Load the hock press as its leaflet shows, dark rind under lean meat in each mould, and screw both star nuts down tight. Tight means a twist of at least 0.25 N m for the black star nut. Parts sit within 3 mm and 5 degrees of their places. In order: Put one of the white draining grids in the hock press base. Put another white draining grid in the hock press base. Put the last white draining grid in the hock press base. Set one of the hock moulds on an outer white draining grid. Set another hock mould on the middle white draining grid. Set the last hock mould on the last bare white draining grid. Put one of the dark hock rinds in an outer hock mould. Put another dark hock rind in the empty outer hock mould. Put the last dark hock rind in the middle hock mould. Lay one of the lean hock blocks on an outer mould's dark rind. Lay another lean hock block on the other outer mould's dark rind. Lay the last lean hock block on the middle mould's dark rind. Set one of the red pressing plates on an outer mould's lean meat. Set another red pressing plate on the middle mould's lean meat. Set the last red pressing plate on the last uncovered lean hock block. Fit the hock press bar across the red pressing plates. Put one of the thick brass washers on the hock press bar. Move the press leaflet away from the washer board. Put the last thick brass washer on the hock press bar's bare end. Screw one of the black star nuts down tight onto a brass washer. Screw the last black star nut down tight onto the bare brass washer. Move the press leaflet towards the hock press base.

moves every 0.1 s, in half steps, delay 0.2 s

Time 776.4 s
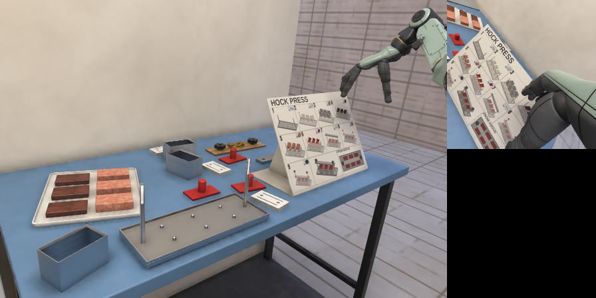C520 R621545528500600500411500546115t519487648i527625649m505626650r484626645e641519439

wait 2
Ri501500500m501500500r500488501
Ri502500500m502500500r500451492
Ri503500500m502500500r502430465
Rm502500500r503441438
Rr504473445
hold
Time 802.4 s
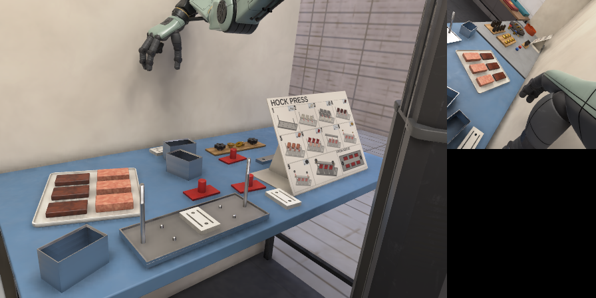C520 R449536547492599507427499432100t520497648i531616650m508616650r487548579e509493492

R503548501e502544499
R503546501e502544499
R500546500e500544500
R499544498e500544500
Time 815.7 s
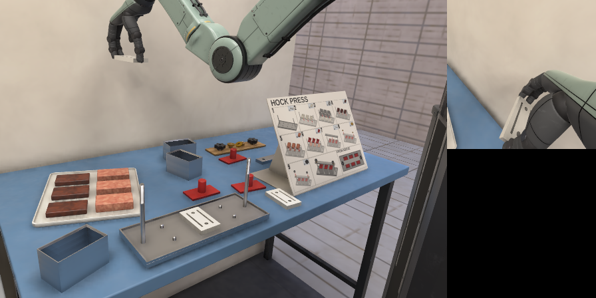C520 R438524511506599510423498564089t520503649i531612650m508612650r487552568e518517445

B448501475
B454501477
B461501480
B470501485
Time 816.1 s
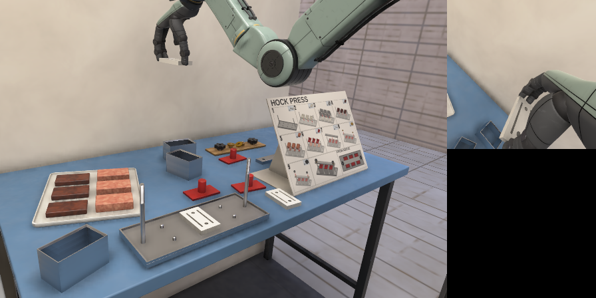C520 R470523512507599509429498570089t520503649i531612650m508612650r487552568e543517440

R493502501 B482500492
hold
R493504501
hold
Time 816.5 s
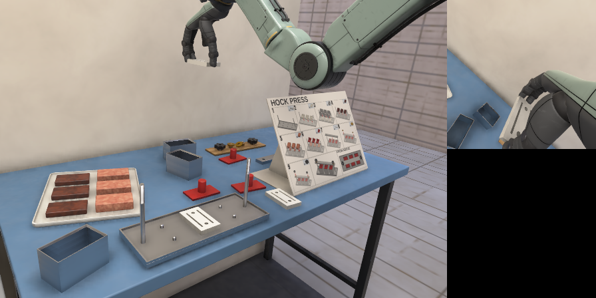C520 R485523512507599509432498573089t520503649i531612650m508612650r487552568e553517438

hold
hold
hold
hold
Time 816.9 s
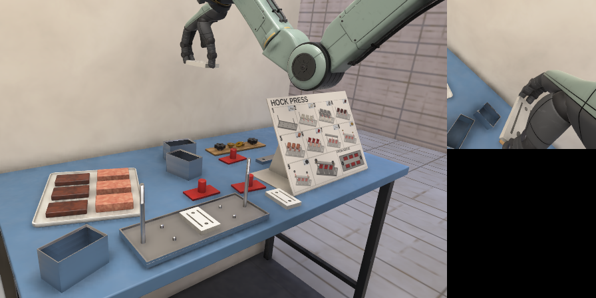C520 R484524512507599509432498573089t520503649i531612650m508612650r487552568e552517438

hold
R502510485
R511520467
R518528450500502500500
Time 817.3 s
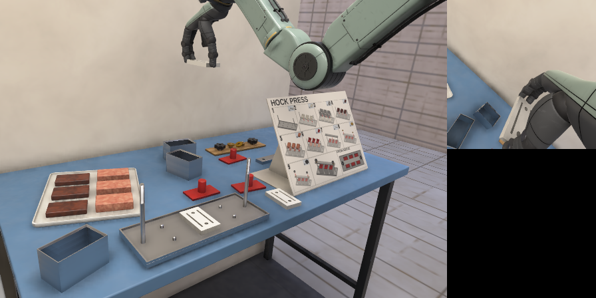C520 R484524512507599509432498573089t520503649i531612650m508612650r487552568e553518437

R521536436
R521546423499502498500
R523552416499504498500
R527556413
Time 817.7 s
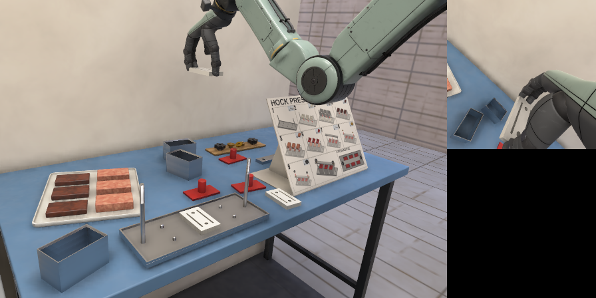C520 R488531499507599509433498574089t520503649i531612650m508612650r487552568e559528426

R529556411499502498500
R527554413499502498500
R526554411499502498500
R526556411497504497500t499516500m500492500
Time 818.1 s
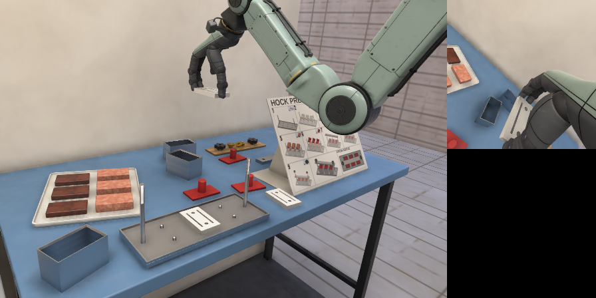C520 R494544480508599509434498575089t520503649i531612650m508612650r487552568e570538411

R526556414
R526556414497502500500
R526558414497502500500
R525566419499502498500
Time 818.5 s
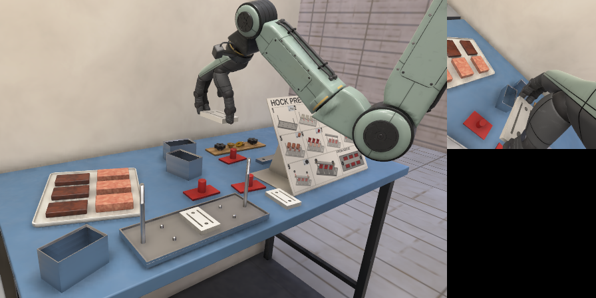C520 R500556460509599508436499577089t519503649i531612650m508612650r487552568e584543397

R523576429499502498500
R517586443
R512594455t502516501i499491501
R509594468498502501500
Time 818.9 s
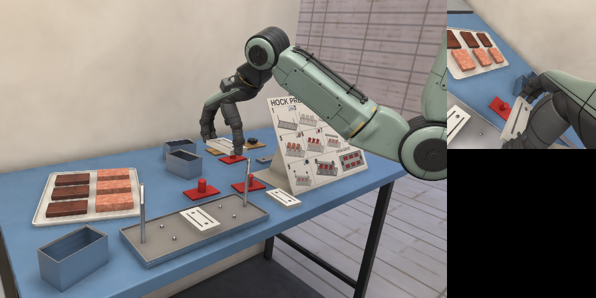C520 R505572443509599508437500578089t519503649i531612650m508612650r487552568e599545388

R508590479
R505580488
R502566493
R500550497
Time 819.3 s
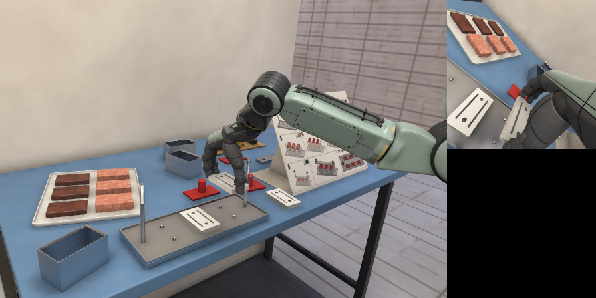C520 R507592437510599507438500579089t520503649i531611650m508611650r487552568e606545386

R500536500500500500500
R501518502
hold
R500500500
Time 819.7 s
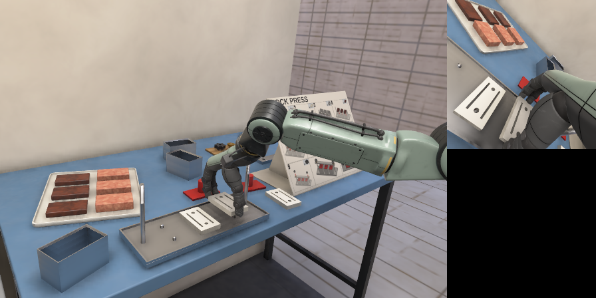C520 R507603436510599507438500579089t520503649i531611650m508611650r487552568e606545386

hold
hold
R502502499503498500500
R502504496503496500500
R500508497t500516500
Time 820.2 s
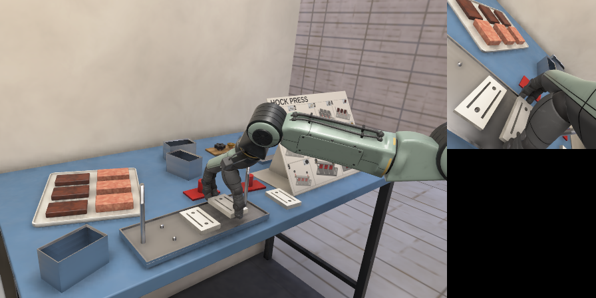C520 R507603437509599508438500578089t520503649i531611650m508611650r487552568e607545386

R500510500
R500510500
R500510500
R500510500
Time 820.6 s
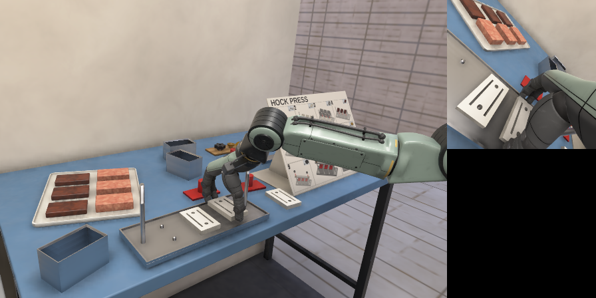C520 R507605436509599508437499578089t520503649i531611650m508611650r487552568e607545386

R500506500
R500502500
hold
hold
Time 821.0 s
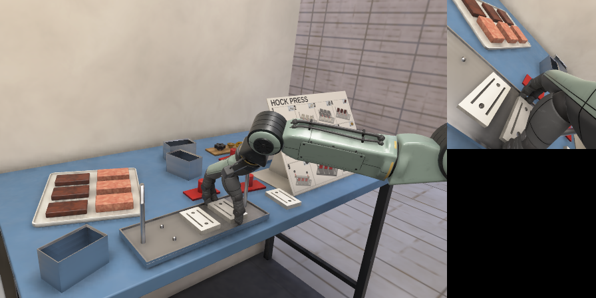C520 R507606436509599509437499578089t520503649i531611650m508611650r487552568e607545386

R500502500t500508501i500496501m500496500
Rt500499500i500499500m500499500
Ri500501500m500501500
hold
Rt500499500i500501500m500501500
Ri500502500m500502500
Rt500497500i500504500m500503500
hold
Rt500496500m500501500
Ri500503500
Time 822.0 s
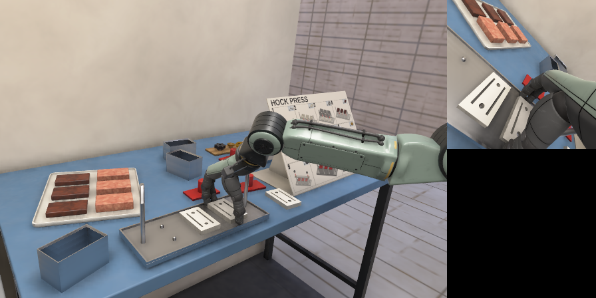C520 R507606436509599508437499578095t519501649i530615650m508615650r487552568e607545386

R500492500t500495500
R502476499t500494499
R500462500i500503499
R500454500i500500499r500496512
R500462500t500505501i500499500m500497500r500496511
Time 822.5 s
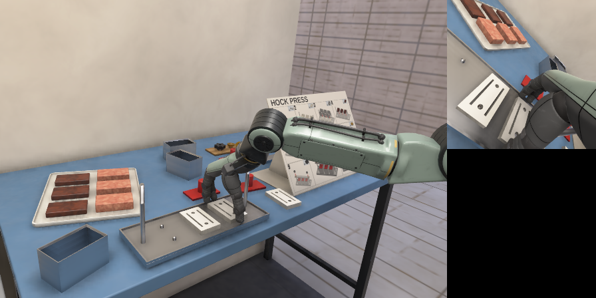C520 R508603436509599508437499578100t519497649i531617651m508615650r487552568e607545385

R500482500t500501500m500500499r500498510
Ri500499500m500501500
hold
hold
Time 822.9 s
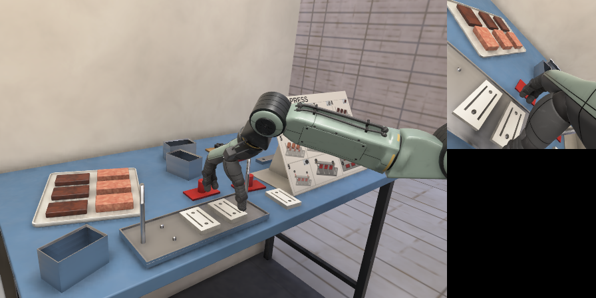C520 R508597436509599508437499578098t519498649i530617650m508614650r487548579e607545385

B496500501
B487500505
R502498499 B474500509
B462500511
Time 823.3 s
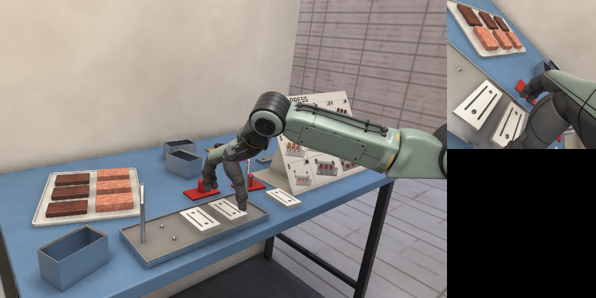C520 R508597435509599508437500577100t519497649i530616650m508616650r487549580e609545384

B453500513
R506496498501500502500 B450499516
B453499516
B460500512
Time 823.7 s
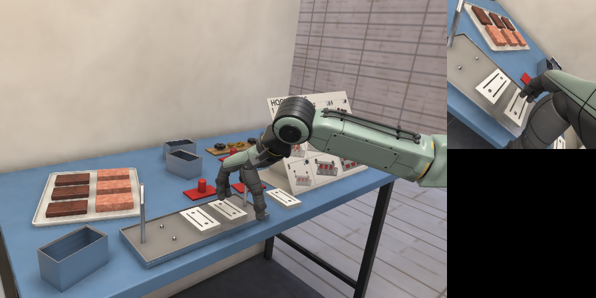C520 R521597421509599509434499575100t519497649i530616650m508616650r487549580e626545374

B469500509
B482500507
hold
hold
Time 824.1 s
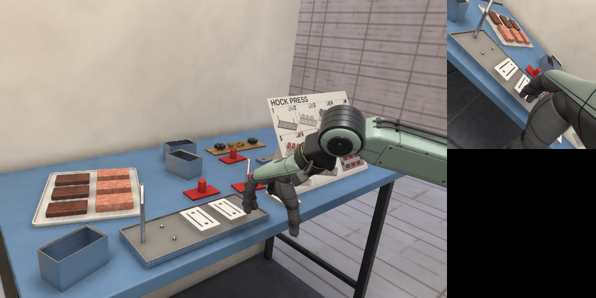C520 R534596409508599510431499572100t519497649i530616650m508616650r487549580e638545367

hold
hold
hold
R516498511t500499500i500501500m500501500
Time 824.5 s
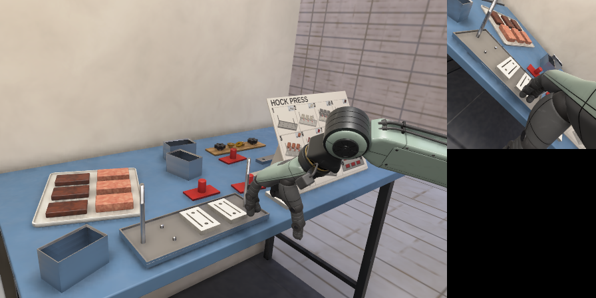C520 R534597410508599509431499572100t519497649i530616650m508616650r487549580e638545367

R526502525498504501500t500496500i500504500m500504500
R537504540497506502500
R546504553498506504500
R555504569498508504500
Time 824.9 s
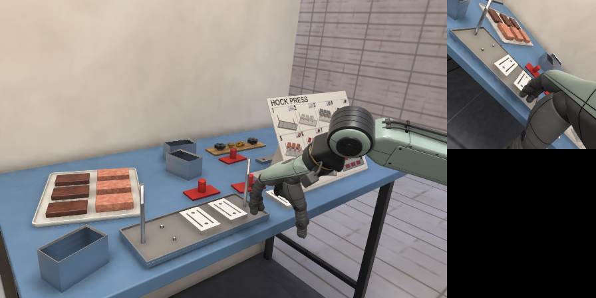C520 R538597413508599508432499573106t519494649i531619650m508618650r487549580e641545366

R556502580498510504500
R545504588498510504500
R531506596498510504500
R513506602498510504500
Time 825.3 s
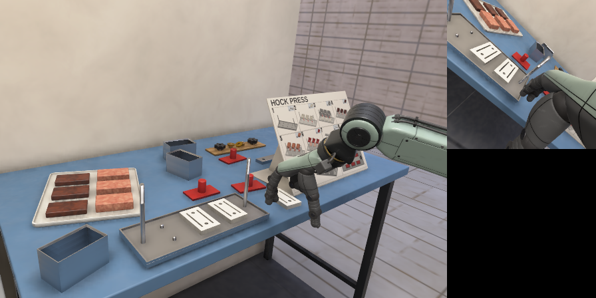C520 R550598429505600505437499577108t519492649i531620650m508620650r487549580e642544361

R499506603498510504500
R485504595499510506500
R480502584501508504500
R480500567500506503500
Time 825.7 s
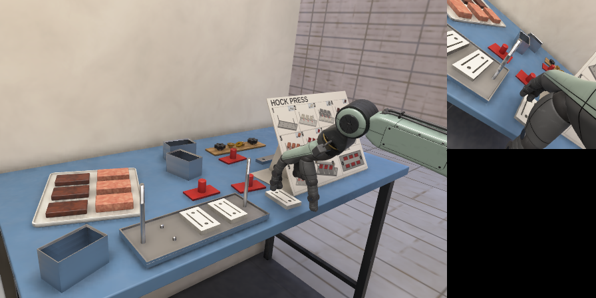C520 R551599451501600502443499582108t519492649i530620650m508620650r487549580e631545368

R484500549
R492500526501504502500
hold
R499500498
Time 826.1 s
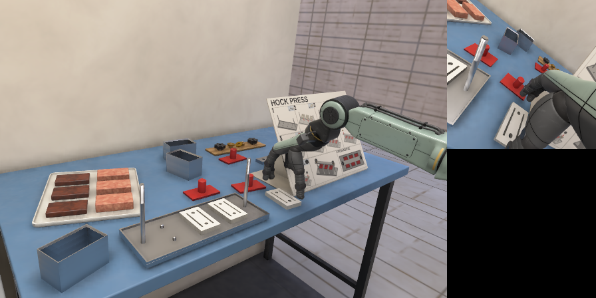C520 R548599464499600501446499584108t519493649i530620650m508620650r487549580e625545376

hold
hold
hold
R498518501
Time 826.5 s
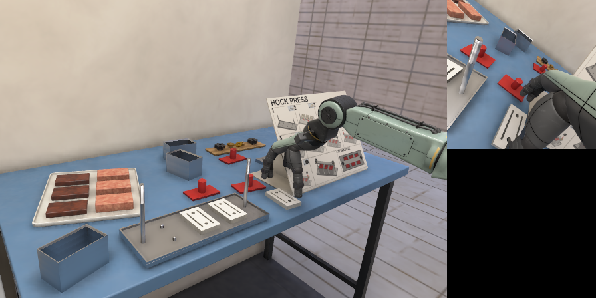C520 R548599464499600501447498585108t519493649i530620650m508620650r487549580e625545376

R498534501500498497500
R498538501
R500534500500500500500
R500528500
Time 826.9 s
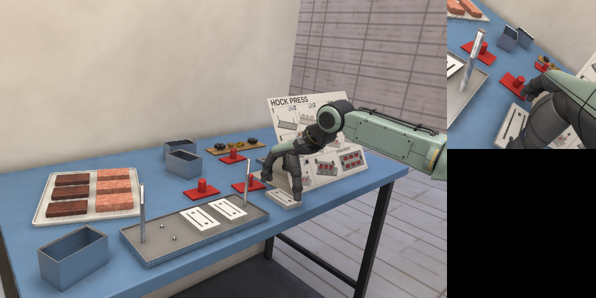C520 R547604465500600501446499584108t519493649i530620650m508620650r487549580e624545376

R500520500
R500510500
hold
hold
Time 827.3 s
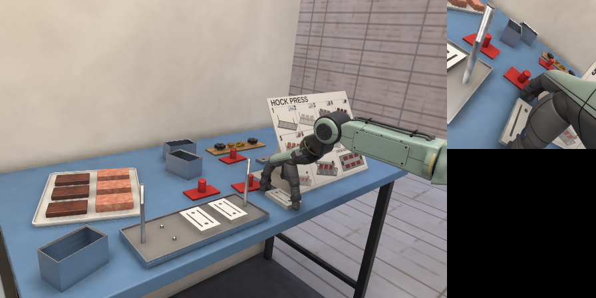C520 R547610465500600501446499584108t519493649i530620650m508620650r487549580e624545377

Rt500502500i500498500m500499500
Rt500505500i500495500m500496500
Rt500505500i500495500
Rt500505500i500495500m500495500
Rt500505500i500495500m500495500
Rt500505500i500495500m500495500
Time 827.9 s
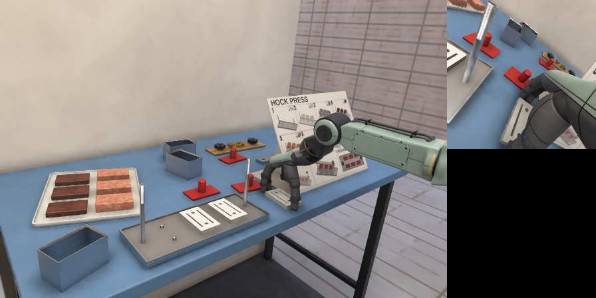C520 R547610465500600501446499584098t519498649i530614650m508616650r487549580e624545377

Rt500505500i500495500m500495500
Rt500499500i500501500m500495500
Rt500501500i500499500m501500500
Rt500508501i500496501m500498500r500500499
Rt500515501i500493501m500496500r500500496
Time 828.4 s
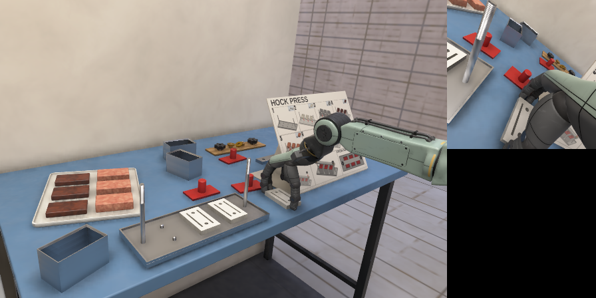C520 R547610465500600501446499584092t519500648i530611650m508611650r487549580e624545377

Rt501519501i500491501m500493500
Rr500500496
Rt501516500r500500497
Rr500500497
R500498500r500500497
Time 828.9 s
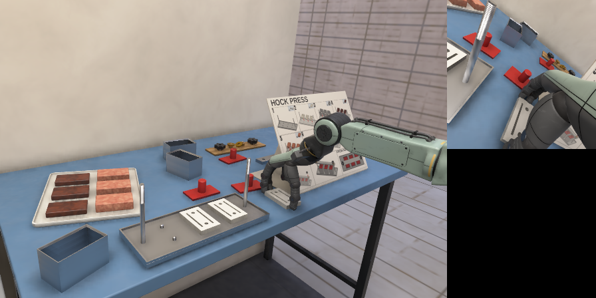C520 R547610465500600501446499584089t519502649i531611650m508611650r487549575e624545377

R500492500m500492500r500501497
R500478500
R500462500t501516501r500501497
R499444498
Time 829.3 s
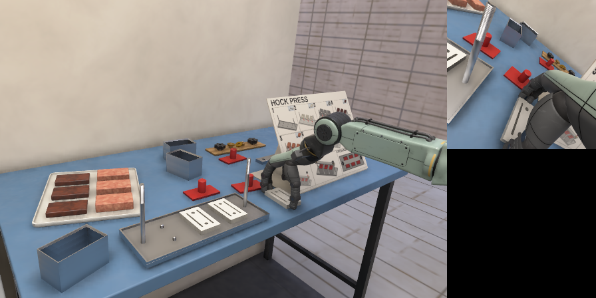C520 R547609465500600501446499584089t519502649i531611650m508611650r487549571e624545376

R498428497r500501497
R495414496
R491406494
R486402491
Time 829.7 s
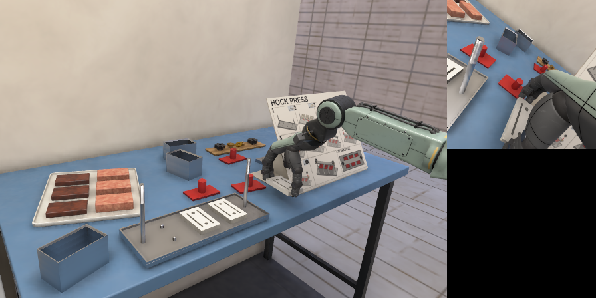C520 R547595464499600501446499584089t519502649i531611650m508611650r487550568e624545376

R478402484
R465408476499498498500
R452420466499496498500
R437448455
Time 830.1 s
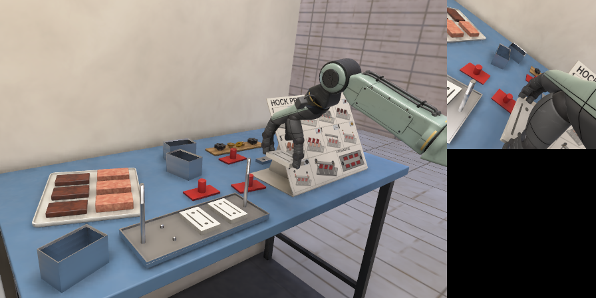C520 R543574461499600502446498584089t519502649i531611650m509611650r487551568e620544380

R424476444498496501500
R419500440
R419514440500496500500
R419520440
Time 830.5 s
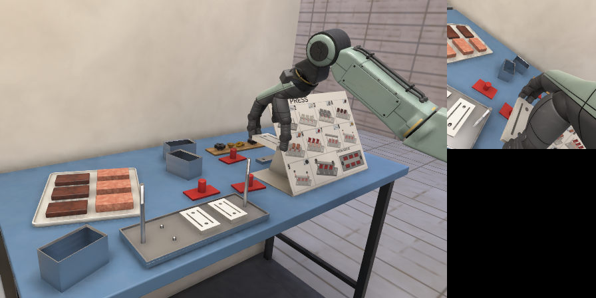C520 R529564451499600501444498583089t519502649i531611650m509611650r487551568e612543381

R419520440498496501500
R419520440498496501500
R419518440498496501500t502516500i499491500m499493499r500501500
R421518439500496500500
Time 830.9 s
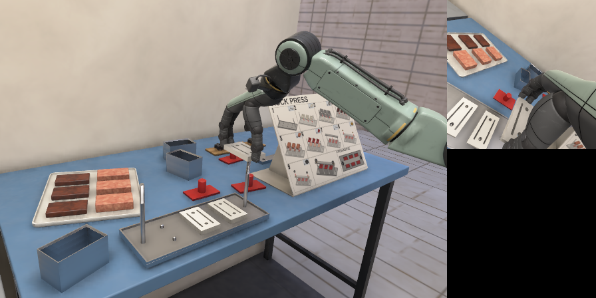C520 R510569437500600501442499581089t519502649i531611650m509611650r487551568e604541380

R421520439501496502500
R422524441500496503500
R423530442498496501500
R429544448
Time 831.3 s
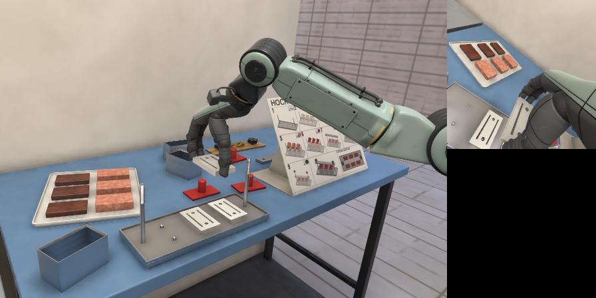C520 R492573424500600502440499580089t520502649i531610650m508610650r487552568e593537379

R437558455500498503500
R452568466500496503500
R469574475
R483570487
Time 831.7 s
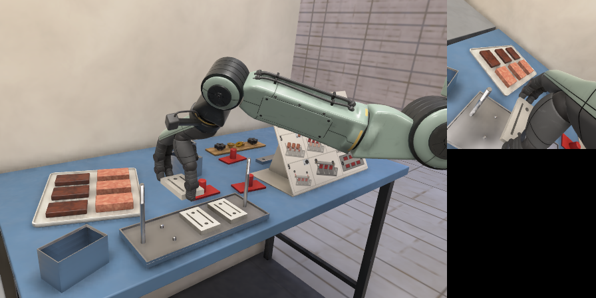C520 R477584413500600501438499579089t521502649i531610650m508610650r487552568e583533376

R494560495
R500546500t499516501
R501532502
R501518502
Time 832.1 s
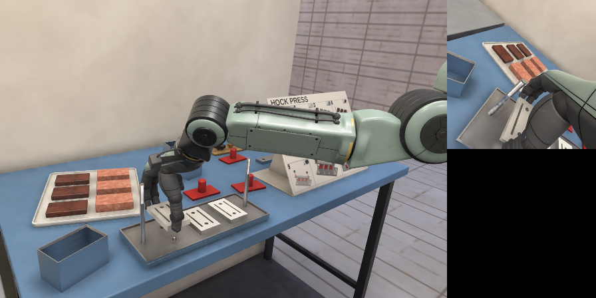C520 R474599410500600501437499578089t521502649i531610650m508610650r487552568e581531376

hold
R501500502
hold
hold
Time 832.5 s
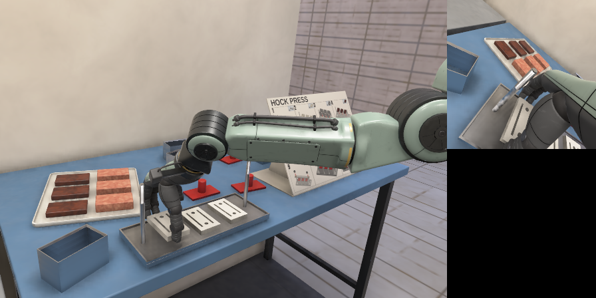C520 R474602410499600501437499578089t519502649i530610650m508610650r487552568e581531376

R500504500502500499500
R500508500500500497500
R500508500
R500510500
R500512500
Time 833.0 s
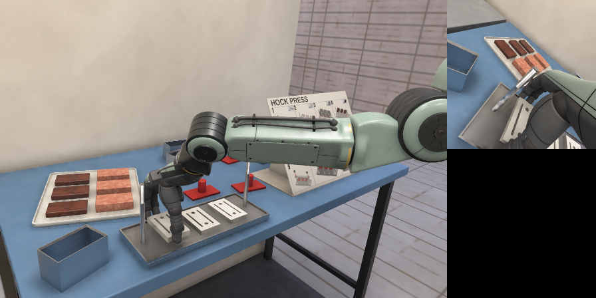C520 R474604410501600501437500578089t519502649i530610650m508610650r487552568e580531376

R500510500
R500508500
R500506500
hold
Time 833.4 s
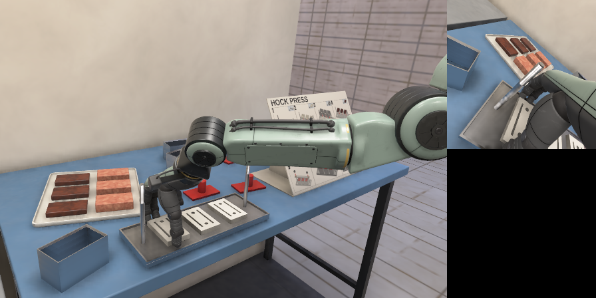C520 R474606410501600501437500578089t519502649i530610650m508610650r487552568e579531376

hold
Rt501513500i500494500m500495500
Rt500504500i500498500m500498500
Rt500499500i500501500m500501500
hold
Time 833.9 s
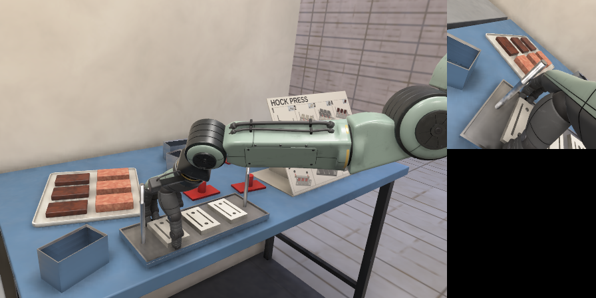C520 R474607410501600501437500578090t519502649i531610650m508610650r487552568e579530376

Ri500501500m500501500
Rt500499500i500501500m500501500
Rt500497500i500503500m500503500
Rt500496500i500503500m500503500
hold
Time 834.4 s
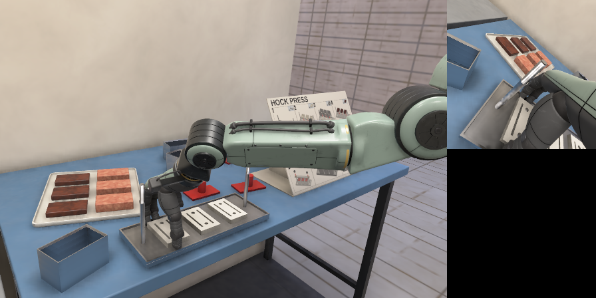C520 R474606410501600501437500578094t519499649i531613650m508613650r487552568e579530376

Rt500496500i500502500m500502500
R502498499t500495500
R502486499i500503500m500502500
R504472499t500494499
R514456495r500499501
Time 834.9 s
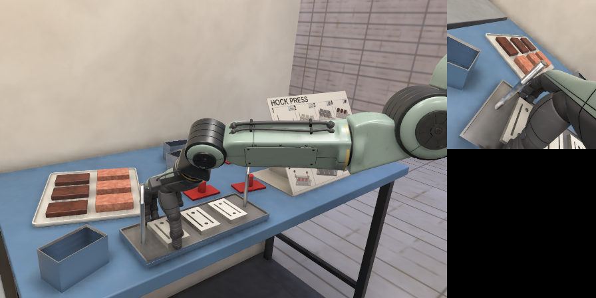C520 R474606410501600501438499578096t519499650i531614650m508615650r487552568e579531376

R527448493t500501499r500498506
R543444488t500503500
R555446487i500499500r500499507
R551454488r500499506
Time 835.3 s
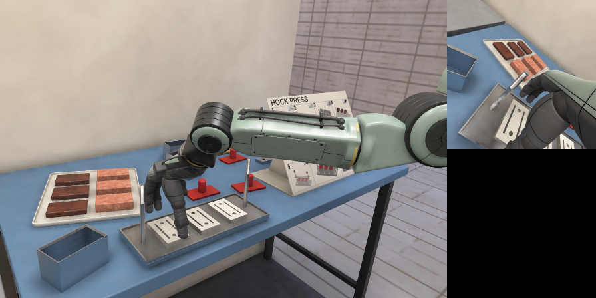C520 R478596409500600501437499578102t519495649i531616650m508616650r487550571e587535375

R539466489r500499505
R520482493r500499503
R506496498r500500502
Rr500500501
